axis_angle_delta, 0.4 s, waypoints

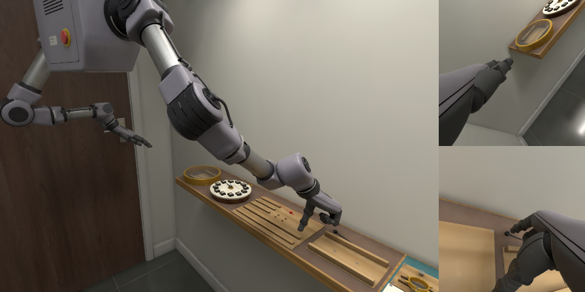R 282 -667 33, 0 0 -100, 71 -71 0, 71, tips 15 -12 123, 26 105 125, 5 43 74, -11 40 66, -27 38 60. L 241 239 108, 0 0 -100, -82 57 -1, 29, tips 56 -104 75, 30 -143 96, 5 -153 102, -20 -145 97, -44 -123 85. Base. Camera -405 -804 466, 77 58 -28, 60 -80 0

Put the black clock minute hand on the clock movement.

right position: 0.3 -0.4 0.0; rotation: 0.02 0.02 -1.00 1.0; gripper: 5.1; thumb: 0.0 1.6 0.1; index: -0.1 -1.3 0.1; middle: 0.0 0.0 0.0; ring: 0.0 0.0 -0.1; little: 0.0 0.0 0.0
left gripper: 2.9; thumb: 0.0 0.0 0.0; index: 0.0 0.0 0.0; middle: 0.0 0.0 0.0; ring: 0.0 0.0 0.0; little: 0.0 0.0 0.0
base: 0.0 0.0 0.0
